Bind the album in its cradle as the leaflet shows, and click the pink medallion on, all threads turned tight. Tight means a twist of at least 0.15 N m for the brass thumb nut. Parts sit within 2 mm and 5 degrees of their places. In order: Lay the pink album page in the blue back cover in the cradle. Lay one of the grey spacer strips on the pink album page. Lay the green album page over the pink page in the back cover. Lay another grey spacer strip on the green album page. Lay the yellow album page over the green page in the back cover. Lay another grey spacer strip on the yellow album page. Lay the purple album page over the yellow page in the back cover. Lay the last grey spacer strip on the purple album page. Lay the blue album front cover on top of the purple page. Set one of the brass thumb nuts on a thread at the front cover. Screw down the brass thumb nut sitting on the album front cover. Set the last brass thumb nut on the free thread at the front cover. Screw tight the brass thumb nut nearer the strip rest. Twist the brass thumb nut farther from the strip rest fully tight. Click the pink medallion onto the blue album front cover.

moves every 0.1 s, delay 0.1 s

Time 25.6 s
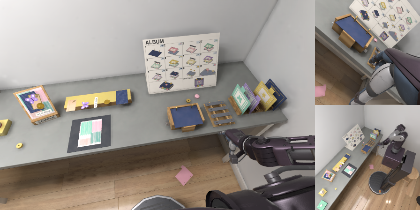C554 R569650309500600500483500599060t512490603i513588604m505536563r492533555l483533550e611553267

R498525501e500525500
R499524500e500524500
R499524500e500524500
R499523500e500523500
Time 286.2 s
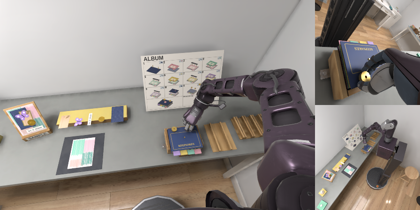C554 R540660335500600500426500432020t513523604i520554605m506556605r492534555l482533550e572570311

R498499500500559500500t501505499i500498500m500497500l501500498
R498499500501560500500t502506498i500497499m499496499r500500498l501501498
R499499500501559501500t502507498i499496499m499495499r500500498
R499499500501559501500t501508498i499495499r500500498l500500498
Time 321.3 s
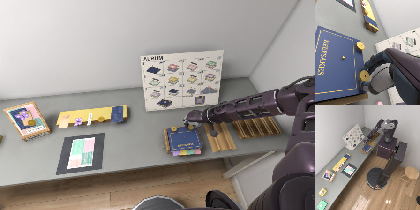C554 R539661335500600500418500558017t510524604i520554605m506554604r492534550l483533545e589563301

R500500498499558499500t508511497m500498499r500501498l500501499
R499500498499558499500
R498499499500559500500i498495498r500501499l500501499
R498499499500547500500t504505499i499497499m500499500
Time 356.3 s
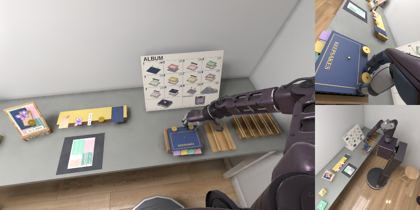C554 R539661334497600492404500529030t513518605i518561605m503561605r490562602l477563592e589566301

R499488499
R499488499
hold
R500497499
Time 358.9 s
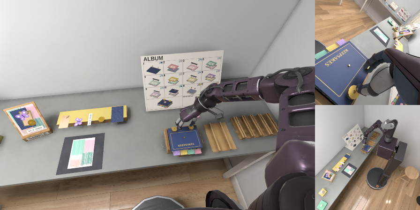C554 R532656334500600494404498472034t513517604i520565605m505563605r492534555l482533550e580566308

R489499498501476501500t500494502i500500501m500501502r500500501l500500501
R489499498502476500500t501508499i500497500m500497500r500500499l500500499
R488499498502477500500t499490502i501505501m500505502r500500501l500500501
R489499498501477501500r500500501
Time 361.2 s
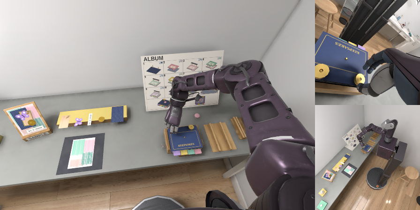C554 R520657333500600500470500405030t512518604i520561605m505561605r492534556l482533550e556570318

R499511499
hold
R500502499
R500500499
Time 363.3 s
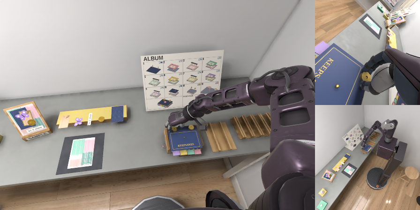C554 R520661332500600499400500498016t510525604i519552605m505555605r492534550l482534545e577567309

Ri499494498l500501499
Rr500501499
hold
hold
R499499500r500501499l500500499
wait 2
Rt504508498i500497499m500494498
Rt499500500i499500500m500499500r500499501l500500501
Rt500498500i500502500m500502500
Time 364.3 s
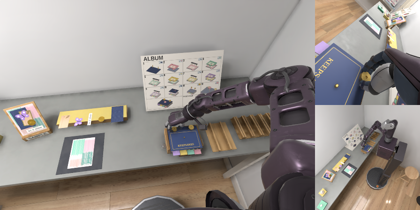C554 R520661332500600499400500498018t510524604i520552605m505556605r492535547l482535543e577567309

Rt500497500i500504500m500504500
hold
R499500499m500502500
Ri500502500
Rt501498500i500502500r500500502l501499503
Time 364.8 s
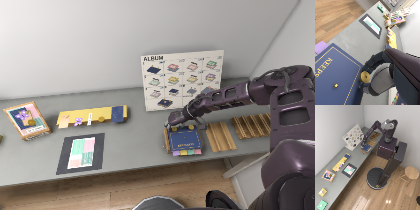C554 R520661332500600500400500498024t510521604i520556605m505559605r492534548l482535543e577567309

R499499499500489500500t502498501i500503501r500501504l500499503
R500499500500468500500r500500504
R500499501500453500500l501498503
R500499501500447500500t501500500l501499503
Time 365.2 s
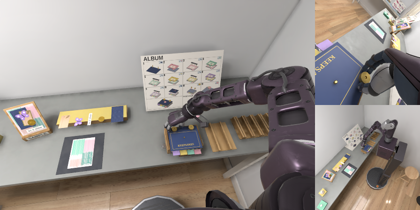C554 R520660332500600500402500478027t512519604i520559605m505559605r492535551l482534546e575568310

R499499501500447500500r500500502
R500500500500447500500e456504514
R500499499500459499500l500500501
R499499499500478499500r499500501l500500501
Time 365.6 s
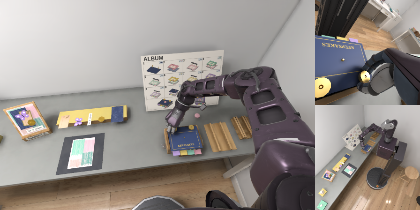C554 R520661333499600500444499417027t512519604i520559606m505559605r492534554l482533549e560572316

hold
hold
R500499499r500499501
hold
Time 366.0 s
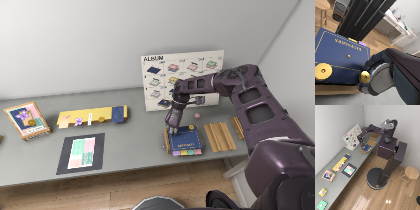C554 R520661333500600499461499408027t512519604i520559606m505559605r491534555l482533550e555572317

Rt500505500i500494500m500495500
hold
R499499498501500500500i500494500m500495500
Rt500504500i500495500m500500499
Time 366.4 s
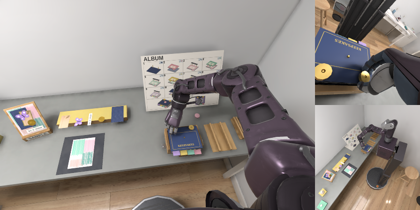C554 R520661333500600499461500408020t513523604i520555606m505556605r491534555l482533550e555572317

R499500499501502500500t501513497i499493498m500494498r500500499l500500499
R499500499500511500500t503527490i498487495m500488495r500500498l500500498
R499500499500521500500t504531485i497484493m499485493r500500497l501500498
R500500498500525500500t503525490i498488495m499488495l501500498
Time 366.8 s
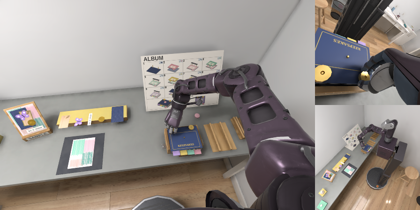C554 R520661333500600500455500411017t513525604i520553606m505555605r491534555l482533549e557572317

R500500498500527500500t504525489i498487495m499486494r500500498l501501498
R499500498500527500500t507528488i498486495m500483493r500500498
R498500499500527500500t509532485i497485495m499481492r500500498l500500498
R498499499500526501500t512535482i497485494m498479491r500500498l500500498
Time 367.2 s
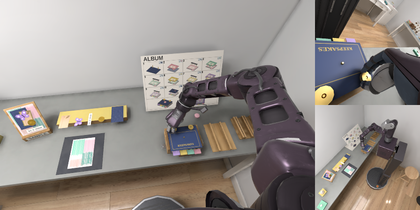C554 R520661332501600500425500433014t507526604i520550604m506556605r492534552l483533547e565571314

R499500499501527501500r500500498
R498500500501527500500t512533483i498486494m502481491r500500498l500501498
R498500498500527500500t511530485m505486493r500501498
R498500498500527500500t511528487i496487494m504486493
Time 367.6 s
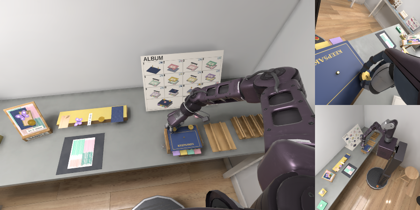C554 R520661332500600500404500470012t508527603i522549605m502553605r492533549l482534544e574568310

R499500497500525500500t512526489i495488495m501487494l500501499
R498499497500515500500t513523491i495490496m502487495r500501499
R498499498500506500500t514522492i496491496m501488495
Rt515521492r500501499
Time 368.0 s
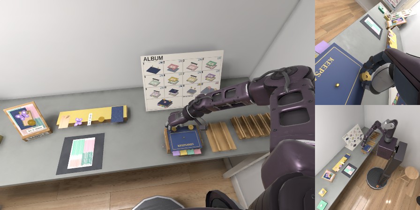C554 R520661332500600500400500498013t506527603i521549605m504555605r492535548l482535543e577567309

R499500499t516521492i497492497r500501499
Rt512516495i498494498m500490496
Rt503505499i499498499m501496499
Rt498499500i500501500m501501500r500499501
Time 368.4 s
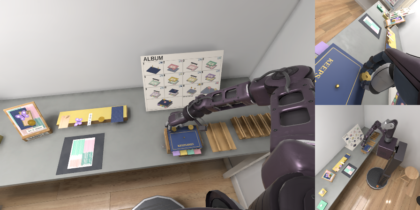C554 R520661332500600500400500499014t508526604i521550605m504555605r492536547l482535543e577567309

Rt498497500i500503500m500503500
Rt500495500i500505500m500505500
Rt504493500i500509500m500507500r500499503l500499503
Rt506495500i500510500m501504499
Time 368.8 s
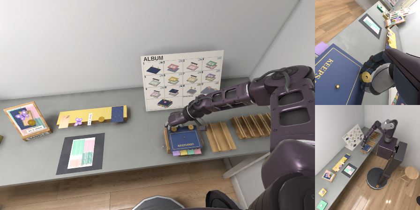C554 R520661332500600500400500499020t506523604i522552605m504558606r492535548l482535543e577567309

Rt505498500i498506500m501499499l500498505
R499499499500497500500i498501501m501497500r500500505l500500503
R499499500500479500500i499499500
R499499501500459499500t501501500l501500501
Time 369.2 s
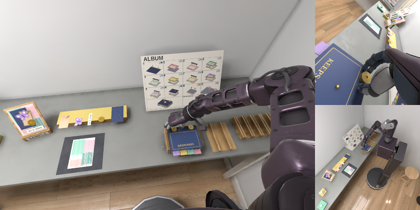C554 R520661332500600500400500497030t511518604i520561605m505561605r492534551l482533548e577567309

R500499502500449499500t501500501r500500502l501499502
R500499501500447500500
R500499500500446500500
R499499500500450499500
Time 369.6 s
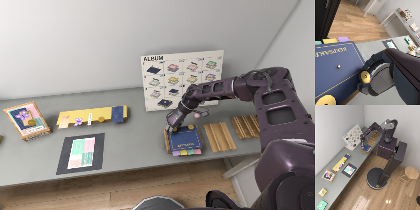C554 R520661332500600500423500437029t512519604i520560605m505560605r492534555l482533550e567571313

R499499500500468499500
hold
hold
R500499499500500500500
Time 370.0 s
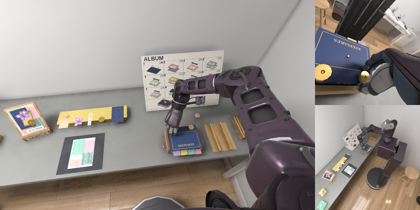C554 R520661333500600500460500408029t512519605i520560605m505560605r492534556l482533550e557573317

hold
hold
R498500498t500506500i500495501m500495500
Ri500491501
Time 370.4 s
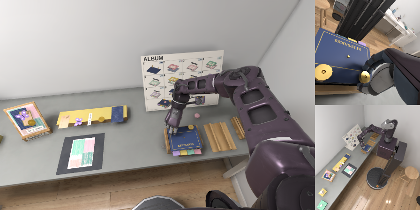C554 R520660333500600500461500408029t512519605i520560605m505560605r492534556l482533550e556573317

Rt500506500i500495500m500494500
R500500499500502500500t500505500i499494500m500499500
R500500499500511500500t502514496i498493497m500493497r500500499l500500499
R499501499500521500500t503527489i498486495m499487494r500500497l500500498
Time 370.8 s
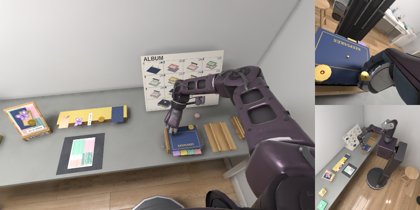C554 R520661333500600500460500408019t512523605i520554606m505556606r492534556l482533550e556573317

R499501498501526500500t506536481i497482491m499481490
R499500498501526500500i497483493l501500498
R499499498500526500500t509535482i496482493m499480491r500500498l501501498e519494495
R498499498500527500500r500500498
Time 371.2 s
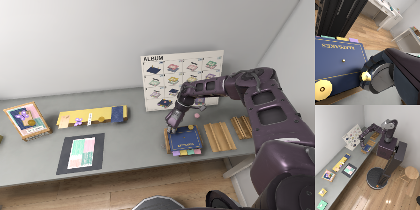C554 R520661332500600500432500427014t507526604i521551605m506555605r492534553l482533548e564572314

R497499499500527500500t514534482i497484494r500500498l500500498
R497499499500527500500t515533484i497486494m504483492r500500498l500500498
R498499499500527500500t516530486i497489495m505485493r500500498
R498499498500527500500t515526489i497490496m504487495r500500498l500500498
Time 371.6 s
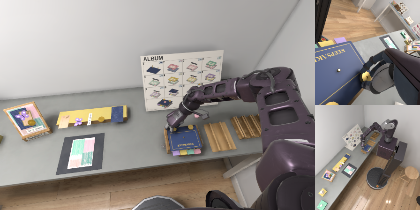C554 R520661332501600500410500457012t505526604i521549605m501553605r492534551l483533546e571570312

R498499498501527500500t516523491i497491496m500488495r499501498l500501498
R498500498501525500500t517521493i497491497m500490496
R499500497500516500500t517519494i497492497
R499499498t516518494m500491496r500501499l500501499
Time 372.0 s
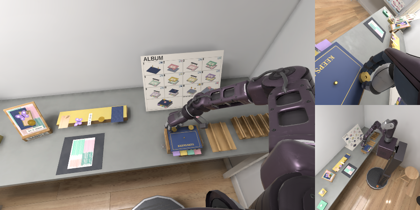C554 R519661332500600500400500496015t505525604i520551605m505554605r491534548l482534543e577567309

R499500498500501500500i498492497
Rt515521492i498491497m499489495r500501499
Rt507518494i499493498m499491497
Rt501506499i500498499m500497499
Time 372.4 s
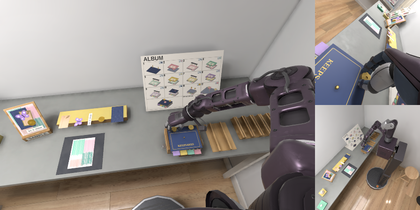C554 R519661332500600500400500499015t515525604i520550605m506554605r492535547l482535542e577567309

Rt498498500i500501500m500501500r500499500
Rt498496500i500504500m500503500
Rt499495500i500505500m500505500
Rt500495500i500509500m500506500r500499503l500499501
Rt500497500i500506500m500503500l500498504
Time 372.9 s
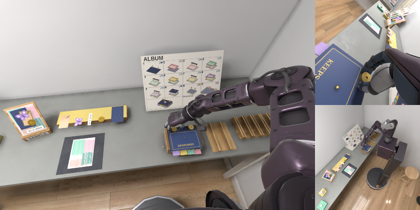C554 R520661332500600500400500499024t512520605i520554605m505559605r492534547l482535542e577567309

Rt500499500r500500506
R499499499500497500500m500499500r500500505l500499505
R499499500500479500500t500501500
R499499501500459500500m500499500l501500503
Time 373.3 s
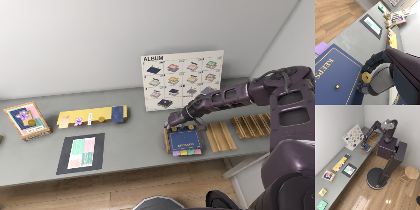C554 R520661332500600500400500494029t512518605i520559605m505560605r492534553l482533547e577567309

R500499502500449500500r500500502
R500499501500446500500
R500499500500447499500l500500501
R499499500500451499500
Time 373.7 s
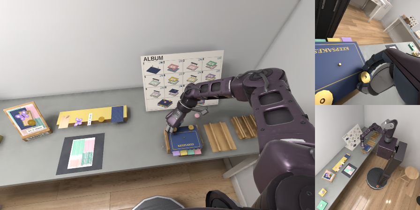C554 R520661332500600500429500430028t512519605i520559605m505560605r492534555l482533549e567572313

R499499500500468499500
R499499499500487499500
hold
hold
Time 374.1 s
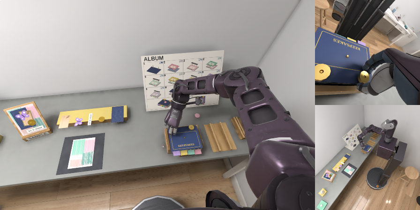C554 R520661333500600500460500408028t512519605i520559605m505560605r492534556l482533550e557573316

R500500499
hold
Rt500505500i500496500m500495500
hold
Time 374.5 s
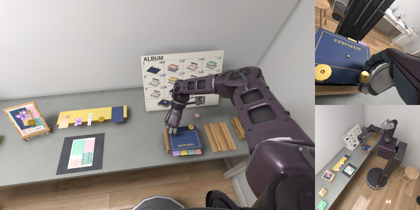C554 R520661333501600500460500408028t512519605i520559605m505560605r492534556l482533550e556573316

R500499499500500501500t500505500i500496500m500495500
Rt500500499i500496500m500495500
R500500498500506500500i500496500m500499499
R500501498500516500500t500502499i499500500m500498499
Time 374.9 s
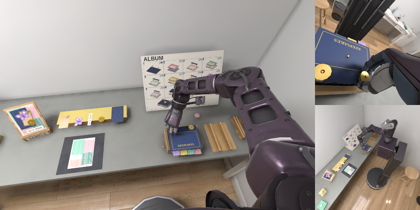C554 R520661332500600500458500409021t512521604i520554605m506555606r492534556l482533550e557573316

R500501498501523500500t502517496i499495498m499493497r500500499l500500499
R500500498500526500500t503529490i498490496m499487495r500500497l500500498e520494495
R499499498500527500500t503524492m499488496l501500498
R499499498500527500500t504523491m500487494l501500498
